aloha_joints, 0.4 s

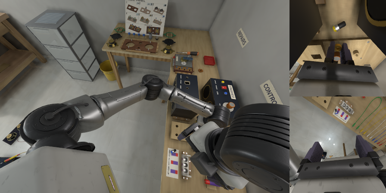R joints 104 18 -77 124 111 -97 108, 319 -8 350, 0 0 -100, 0 -100 0, 94. L joints 66 14 -81 79 67 -89 96, 553 16 43, 0 0 -100, 54 -84 0, 19. Torso joints 320. Base. Camera 196 57 653, 27 43 -86, 84 -54 0
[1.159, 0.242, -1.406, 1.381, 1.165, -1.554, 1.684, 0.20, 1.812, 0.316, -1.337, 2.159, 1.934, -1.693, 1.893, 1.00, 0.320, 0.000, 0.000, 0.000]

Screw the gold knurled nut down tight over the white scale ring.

[1.264, 0.317, -1.297, 1.521, 1.263, -1.725, 2.127, 0.00, 1.812, 0.316, -1.337, 2.159, 1.934, -1.693, 1.893, 1.00, 0.320, 0.000, 0.000, 0.000]
